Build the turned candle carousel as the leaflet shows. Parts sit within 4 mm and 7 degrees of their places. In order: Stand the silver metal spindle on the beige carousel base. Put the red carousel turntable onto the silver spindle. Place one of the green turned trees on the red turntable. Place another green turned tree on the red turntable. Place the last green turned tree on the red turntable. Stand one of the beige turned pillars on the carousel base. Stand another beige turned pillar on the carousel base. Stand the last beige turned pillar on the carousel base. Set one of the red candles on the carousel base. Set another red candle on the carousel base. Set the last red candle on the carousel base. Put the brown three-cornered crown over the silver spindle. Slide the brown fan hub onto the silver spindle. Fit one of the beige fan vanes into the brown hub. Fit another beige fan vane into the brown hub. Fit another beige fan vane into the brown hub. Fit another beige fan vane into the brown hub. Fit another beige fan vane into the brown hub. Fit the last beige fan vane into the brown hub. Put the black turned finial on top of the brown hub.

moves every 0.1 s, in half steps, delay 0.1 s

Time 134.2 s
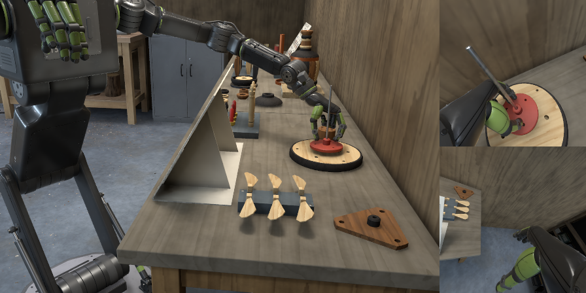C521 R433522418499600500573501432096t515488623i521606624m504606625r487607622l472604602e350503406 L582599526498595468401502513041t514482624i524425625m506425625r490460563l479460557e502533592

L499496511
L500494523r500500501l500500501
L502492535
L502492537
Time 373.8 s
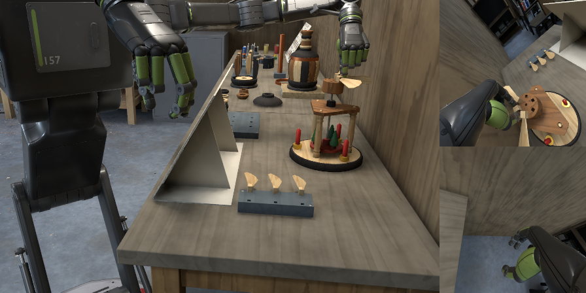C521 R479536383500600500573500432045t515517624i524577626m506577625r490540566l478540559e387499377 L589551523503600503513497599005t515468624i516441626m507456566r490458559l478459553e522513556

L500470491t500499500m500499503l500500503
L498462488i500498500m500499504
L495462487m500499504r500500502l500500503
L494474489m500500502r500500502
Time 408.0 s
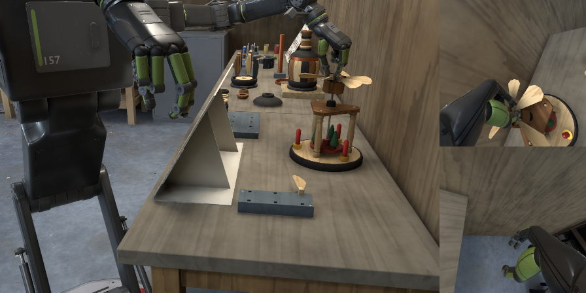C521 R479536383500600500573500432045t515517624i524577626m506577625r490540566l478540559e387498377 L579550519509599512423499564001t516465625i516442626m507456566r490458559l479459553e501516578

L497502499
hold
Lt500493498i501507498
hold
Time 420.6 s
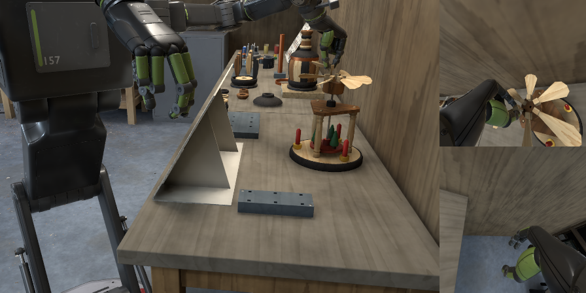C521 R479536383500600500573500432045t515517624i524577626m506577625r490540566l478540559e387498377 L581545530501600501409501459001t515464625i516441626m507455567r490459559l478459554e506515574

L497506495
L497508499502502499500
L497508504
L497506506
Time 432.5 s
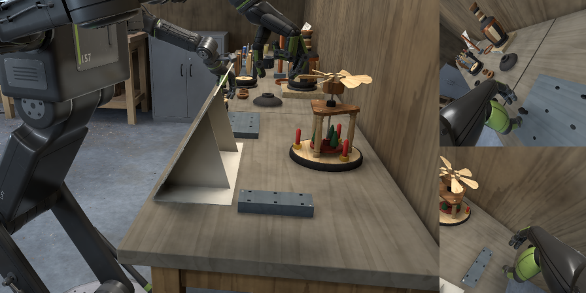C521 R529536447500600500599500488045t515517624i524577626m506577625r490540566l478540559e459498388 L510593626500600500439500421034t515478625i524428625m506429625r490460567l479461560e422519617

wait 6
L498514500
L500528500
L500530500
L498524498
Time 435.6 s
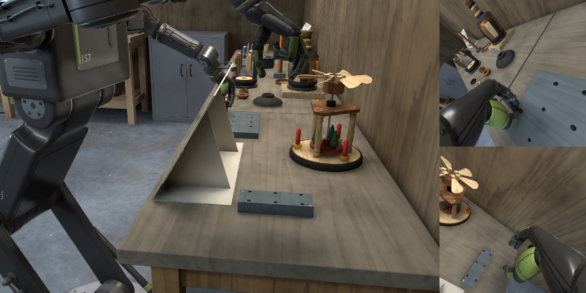C521 R529536447500600500599500488045t515517624i524577626m506577625r490540566l478540559e459498388 L510600626500600500439500421011t515467625i524441626m506440625r490460564l479461557e425520618

L498472500
L498470500
L498476498
hold
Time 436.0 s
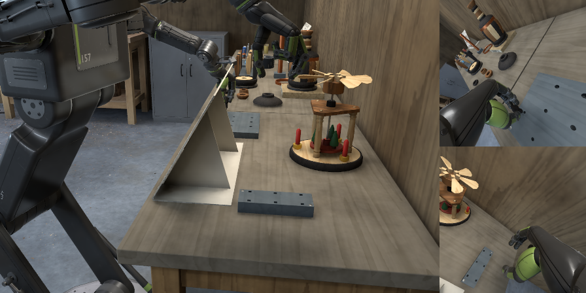C521 R529536447500600500599500488045t515517624i524577626m506577625r490540566l478540559e459498388 L510595626500600500439500421011t515467625i524441626m506441625r490459563l479460557e423519617

L498494500
hold
hold
hold
L498480498500502500500
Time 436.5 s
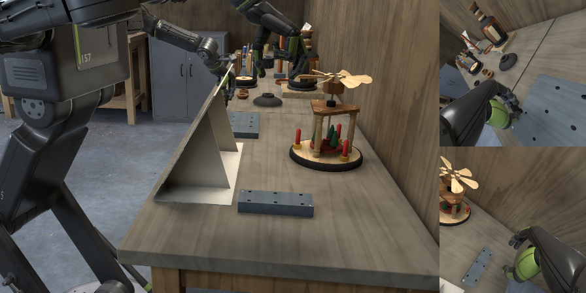C521 R529536447500600500599500488045t515517624i524577626m506577625r490540566l478540559e459498388 L510594626500600500439500421011t515467625i524441626m506441625r490459563l479460557e422519617

L499456494500506500500
L504432488500512498500
L508416481500516500500e484494498
L518408470500520500500
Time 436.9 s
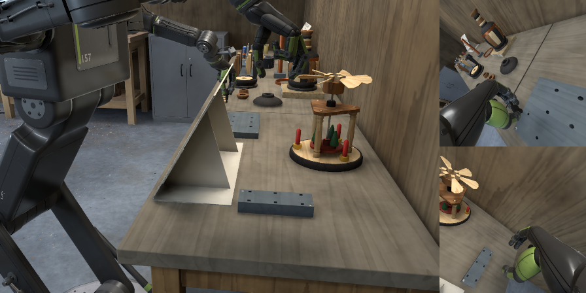C521 R529536447500600500599500488045t515517624i524577626m506577625r490540566l478540559e459498388 L511586625500600500435500424011t515467625i524441626m506441625r490459563l479460557e420517617

L527406461500522500500
L533412450500526500500
L538420442500526500500
L543424433500528500500e546502506
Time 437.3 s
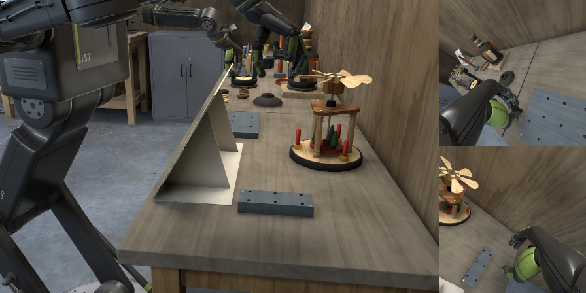C521 R529536447500600500599500488045t515517624i524577626m506577625r490540566l478540559e459498388 L516566617500600500424500435011t515467625i524441626m506441625r490459563l479460557e421515617

L547432429498528500500
L550438426498530498500
L550444424500530500500
L552448422500532500500
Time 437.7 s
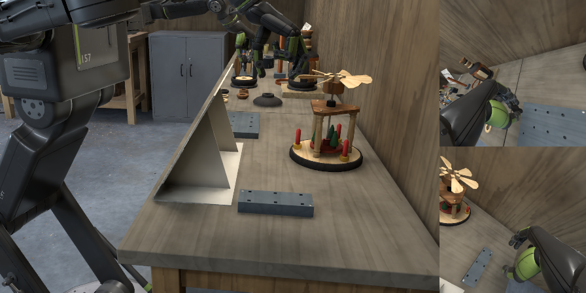C521 R529536447500600500599500488045t515517624i524577626m506577625r490540566l478540559e459498388 L527552602501600500412500453011t515467625i524441626m506441625r490459563l479460557e433515618

L555454418500532500500
L553460418498530498500
L555462418498532498500
L555466418500532498500
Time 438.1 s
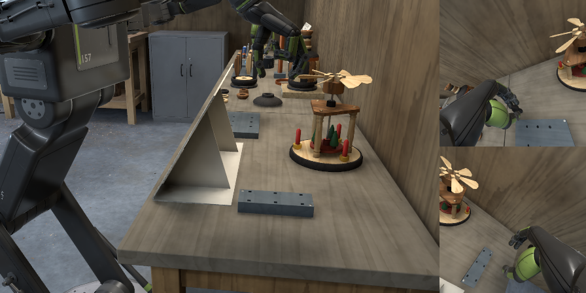C521 R529536447500600500599500488045t515517624i524577626m506577625r490540566l478540559e459498388 L539542585500600499403500475011t515467625i524441626m506441625r490459563l479460557e450513616

L555470414500532498500
L558474413498530500500
L558476413498530500500
L557480415500530498500e575486453
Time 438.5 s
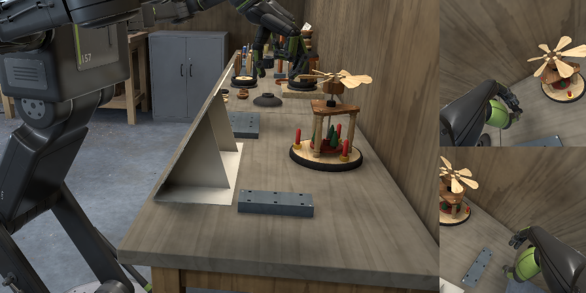C521 R529536447500600500599500488045t515517624i524577626m506577625r490540566l478540559e459498388 L552536566500600499400500499011t515467625i524441626m506441625r490459563l479460557e468511610

L558484413500528498500
L557486415500526498500
L558492413498526498500
L558498413498524498500
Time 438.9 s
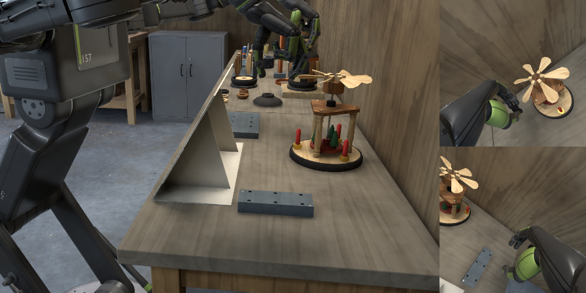C521 R529536447500600500599500488045t515517624i524577626m506577625r490540566l478540559e459498388 L566533548500600499402500521011t515467625i524441626m506441625r490459563l479460557e485508599

L555504414500522498500
L548512423500518498500
L538518440498514498500e537498448
L525522461498510498500
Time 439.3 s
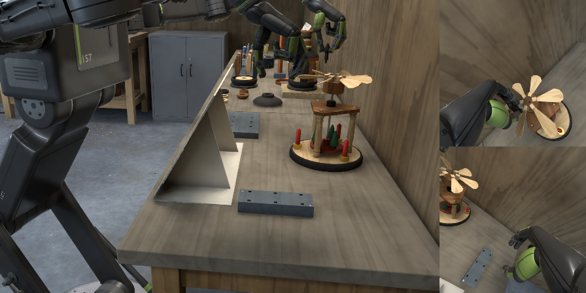C521 R529536447500600500599500488045t515517624i524577626m506577625r490540566l478540559e459498388 L579534530500600499407500537011t515467625i524441626m506441625r490459563l479460557e498508585

L513520479500506498500
L503514490
hold
hold
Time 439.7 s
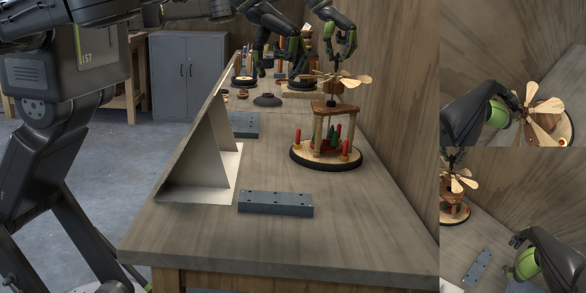C521 R529536447500600500599500488045t515517624i524577626m506577625r490540566l478540559e459498388 L583539524500600499409501542011t515467625i524441626m506441625r490459563l479460557e501508580

hold
hold
L496498499
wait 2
L494496499
hold
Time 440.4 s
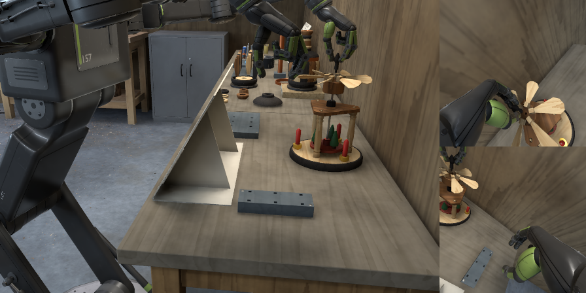C521 R529536447500600500599500488045t515517624i524577626m506577625r490540566l478540559e459498388 L583539524500600498409501542011t515467625i524441626m506441625r490459563l479460557e501509580

hold
hold
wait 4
L498506500496500499500
L496514501494500501500
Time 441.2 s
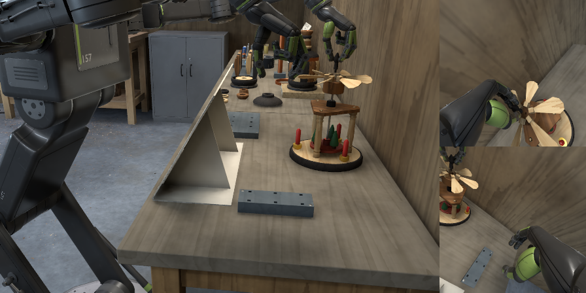C521 R529536447500600500599500488045t515517624i524577626m506577625r490540566l478540559e459498388 L583539524500600498409501542011t515467625i524441626m506441625r490459563l479460557e501509580

L496516501
L498510500498500500500
L496510498
L496510499
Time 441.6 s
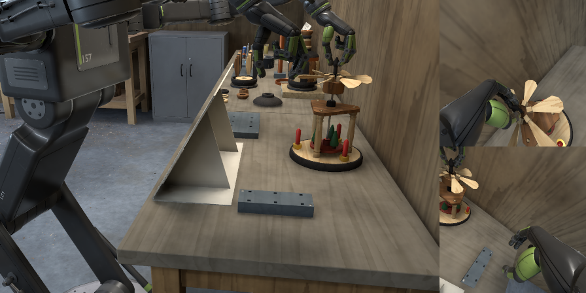C521 R529536447500600500599500488045t515517624i524577626m506577625r490540566l478540559e459498388 L583542524500600495409502542011t515467625i524441626m506441625r490459563l479460557e500511581

L496508499
L496508498
L496510498
L498512500
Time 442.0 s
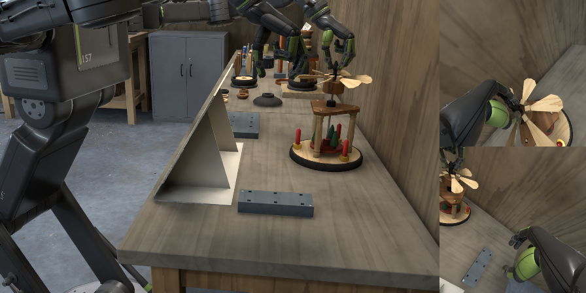C521 R529536447500600500599500488045t515517624i524577626m506577625r490540566l478540559e459498388 L583545524500600495409502542011t515467625i524441626m506441625r490459563l479460557e500512582

L498508500
hold
Lt499496499m500501500r500500499
hold
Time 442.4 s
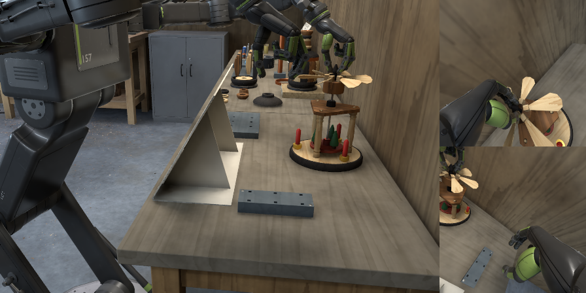C521 R529536447500600500599500488045t515517624i524577626m506577625r490540566l478540559e459498388 L583547524500600495409502542011t515467625i524441626m506441625r490459563l479460557e500512582

hold
L494498499
L494498501
hold
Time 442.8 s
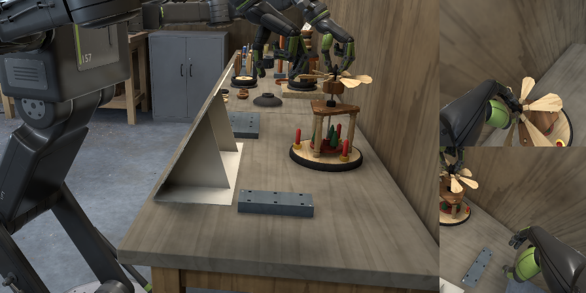C521 R529536447500600500599500488045t515517624i524577626m506577625r490540566l478540559e459498388 L583547524500600495409502542011t514466625i524441626m506440625r490459562l479460557e500512582

hold
Lt501496499
hold
Lt501497499i500502499
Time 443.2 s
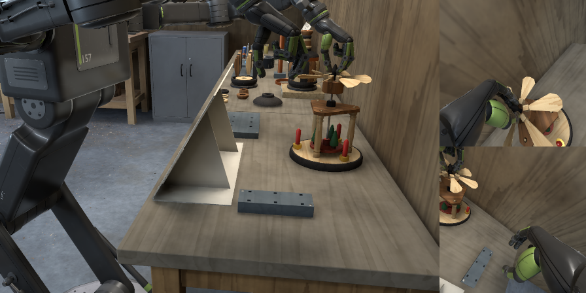C521 R529536447500600500599500488045t515517624i524577626m506577625r490540566l478540559e459498388 L582547525500600495409502542011t514466625i524441626m506440625r490459562l479460557e500512582

Lt500499500i500501500m500501500
Lt500501500i500499500m500499500
Lt500503500i500497500m500496500
Lt500505500i500494500m500494500
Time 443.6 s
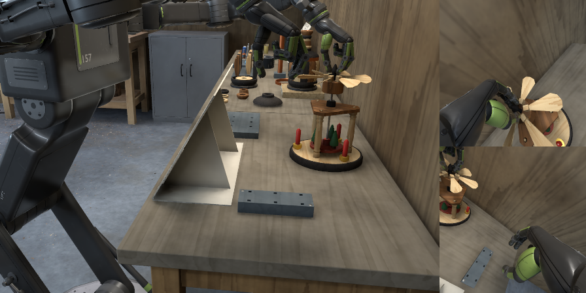C521 R529536447500600500599500488045t515517624i524577626m506577625r490540566l478540559e459498388 L582547525500600495409502542012t514467625i524440626m506440625r490459562l479460557e500512582

Lt500509500i500489500m500490500r500500502l500500501
Li500492500m500494500l500500502
Lt501504500r500500502l500501502
Lr500500502l500500501
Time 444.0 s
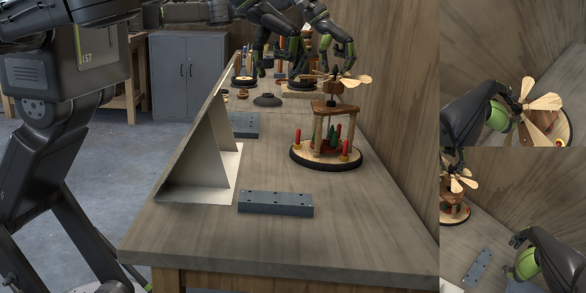C521 R529536447500600500599500488045t515517624i524577626m506577625r490540566l478540559e459498388 L582547525500600495409502542030t514476625i524430626m506431625r490459564l478460558e500513582

Li500501500l500500501
L496494498l501500501
L496484498
L496472499
L494458501
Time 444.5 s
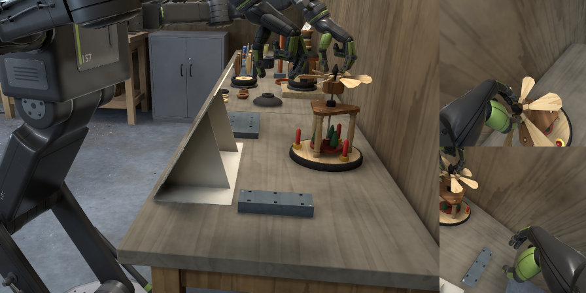C521 R529536447500600500599500488045t515517624i524577626m506577625r490540566l478540559e459498388 L582546525500600495409502542030t515476625i524431626m506431625r490459566l479461559e500512582

L485448504
L458448515
L430454529
L423460535
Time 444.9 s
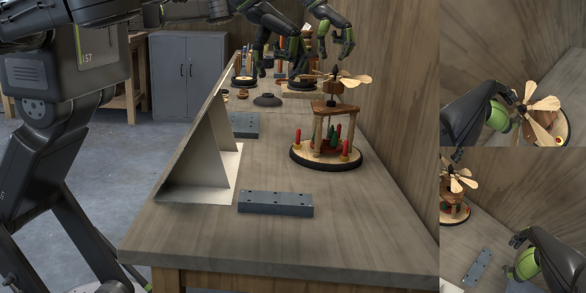C521 R529536447500600500599500488045t515517624i524577626m506577625r490540566l478540559e459498388 L579537526500600495409502542030t515476625i524431626m506431625r490459566l479461560e498509585

L430464529e462490544
L445472521
L460480515
L479490507
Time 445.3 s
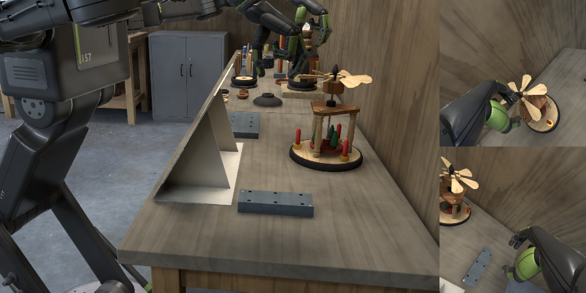C521 R529536447500600500599500488045t515517624i524577626m506577625r490540566l478540559e459498388 L564529533501600495409503542030t515476625i524431626m506431625r490459566l479461560e489508595

L492494501
hold
hold
hold
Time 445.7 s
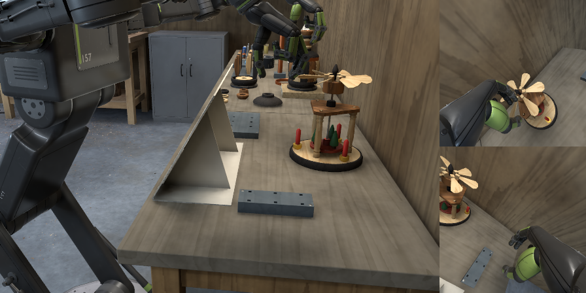C521 R529536447500600500599500488045t515517624i524577626m506577625r490540566l478540559e459498388 L562528534500600495409502542030t515476625i524431626m506431625r490459566l479461560e488508596

hold
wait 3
L504506502t500494500i500506500m500505500
L513516508502500500500i500507500
L517530512504500499500t500494500i500507500m500505500
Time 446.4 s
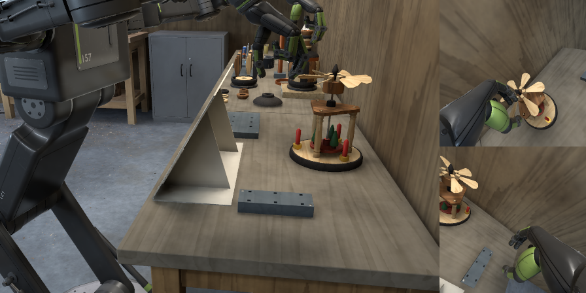C521 R529536447500600500599500488045t515517624i524577626m506577625r490540566l478540559e459498388 L562529534500600495409502542028t515475625i524432626m506432625r490459566l479461560e488508596

L517542512504500499500t500495500i500507500m500505500
L513546510504500501500t500495500i500507500m500505500
L507542505504500501500t500495500i500507500m500505500
L502534502504500499500t500495500i500508499m500505500
